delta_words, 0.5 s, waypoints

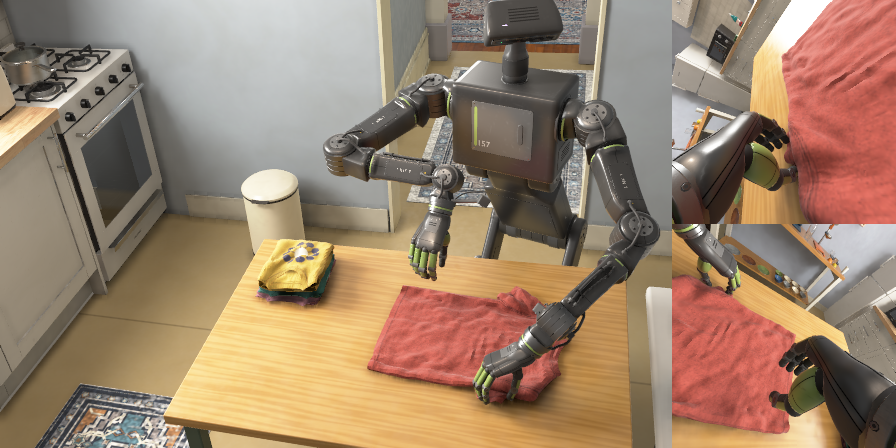R 139 1209 1537, 1 100 -1, -53 0 -85, 40, tips 15 19 124, 21 74 125, 4 75 125, -12 75 122, -28 77 109. L 240 1329 1231, -9 97 -22, 99 7 -10, 37, tips 15 -21 125, 21 -73 125, 4 -73 126, -13 -74 122, -27 -76 110. Base. Camera 1352, -5 56 82, 100 9 0

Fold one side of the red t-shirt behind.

R left 5 down 1 away 1 ccw 1 tipleft 1 open 1t500500500i500500500m500500500r500500500l500500500 L down 4 close 7t500493500i500505500m500506500r500505500l500503500 B500500500
